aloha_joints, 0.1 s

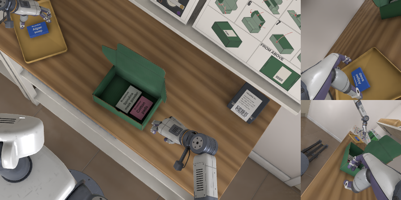R joints 43 65 -55 105 114 -60 -66, 448 -212 974, 0 21 -98, 3 98 21, 36, tips 15 21 124, 24 72 125, 6 72 125, -10 41 66, -21 39 60. L joints 58 80 -77 86 109 -40 -39, 522 475 943, -1 0 -100, -85 52 1, 96, tips 15 9 124, 24 -103 125, 7 -103 125, -10 -40 66, -21 -39 59. Torso joints 776. Base. Camera 64 -320 2385, 31 15 -94, 60 -80 7
[1.017, 1.397, -1.338, 1.507, 1.904, -0.703, -0.677, 1.00, 0.015, 0.009, 0.124, 0.024, -0.103, 0.125, 0.007, -0.103, 0.125, -0.010, -0.040, 0.066, -0.021, -0.039, 0.059, 0.759, 1.129, -0.963, 1.841, 1.991, -1.052, -1.151, 0.37, 0.015, 0.021, 0.124, 0.024, 0.072, 0.125, 0.006, 0.072, 0.125, -0.010, 0.041, 0.066, -0.021, 0.039, 0.060, 0.776, 0.000, 0.000, 0.000]

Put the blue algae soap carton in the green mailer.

[1.005, 1.390, -1.341, 1.500, 1.907, -0.688, -0.685, 1.00, 0.015, 0.009, 0.125, 0.023, -0.103, 0.125, 0.007, -0.103, 0.125, -0.010, -0.040, 0.066, -0.021, -0.039, 0.059, 0.759, 1.128, -0.963, 1.841, 1.991, -1.053, -1.151, 0.38, 0.015, 0.020, 0.125, 0.024, 0.072, 0.125, 0.006, 0.073, 0.125, -0.010, 0.041, 0.065, -0.021, 0.039, 0.060, 0.776, 0.000, 0.000, 0.000]
